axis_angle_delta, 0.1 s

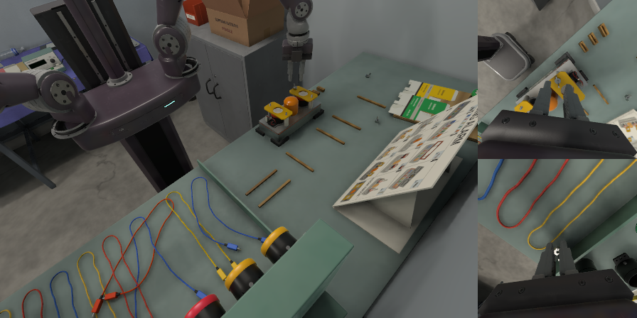R 353 -618 37, 0 -1 -100, 83 -56 0, 13. L 309 491 151, 0 0 -100, 77 64 0, 27. Base. Camera 812 -111 618, -56 34 -75, 63 76 -13

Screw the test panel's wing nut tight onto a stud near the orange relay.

right position: 0.0 1.5 2.8; rotation: 0.00 0.01 1.00 7.7; gripper: 0.0
left position: 0.0 0.0 0.0; rotation: -0.82 -0.05 -0.56 0.2
base: 0.0 0.0 0.0
